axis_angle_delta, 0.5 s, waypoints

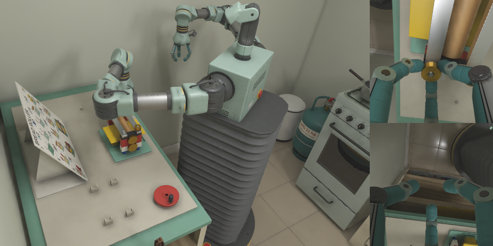R 435 -239 1042, -1 -1 -100, -66 75 -1, 40, tips 0 -28 147, 24 14 147, -24 14 146. L 457 213 972, 0 0 -100, -17 98 0, 22, tips 0 19 146, 17 -11 147, -16 -9 147. Base. Camera -308 1117 1847, 34 -70 -63, -86 -51 9

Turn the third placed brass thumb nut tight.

right position: 0.0 0.0 0.0; thumb: 0.0 0.0 0.0; index: 0.0 0.0 0.0; middle: 0.0 0.1 0.0
left position: 0.0 0.1 0.1; rotation: 0.00 0.00 -1.00 65.6; gripper: 0.7; thumb: 0.0 -0.7 -0.3; index: -1.1 0.8 -0.6; middle: 1.1 0.6 -0.6
base: 0.0 0.0 0.0
